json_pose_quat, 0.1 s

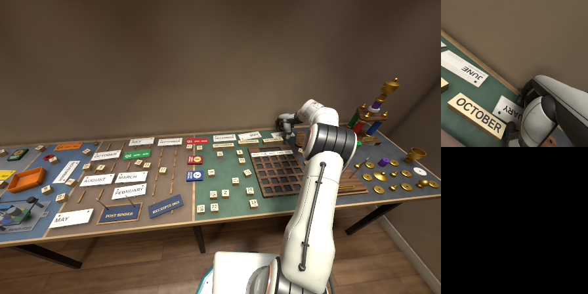R 834 -195 765, 0 1 -100, 98 21 0, 29, tips 22 31 158, 24 101 157, 9 62 95, -14 59 85, -31 58 77. Base. Camera 25 158 1433, 72 2 -70, 3 -100 0
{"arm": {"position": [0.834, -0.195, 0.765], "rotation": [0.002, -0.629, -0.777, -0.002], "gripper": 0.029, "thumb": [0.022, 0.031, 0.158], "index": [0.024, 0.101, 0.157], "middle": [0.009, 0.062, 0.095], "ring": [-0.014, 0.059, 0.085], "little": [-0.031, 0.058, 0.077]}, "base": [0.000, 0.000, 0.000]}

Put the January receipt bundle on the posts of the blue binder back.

{"arm": {"position": [0.835, -0.195, 0.771], "gripper": 0.014, "thumb": [0.023, 0.038, 0.156], "index": [0.024, 0.095, 0.156], "middle": [0.009, 0.063, 0.093], "ring": [-0.014, 0.059, 0.083], "little": [-0.030, 0.058, 0.075]}}
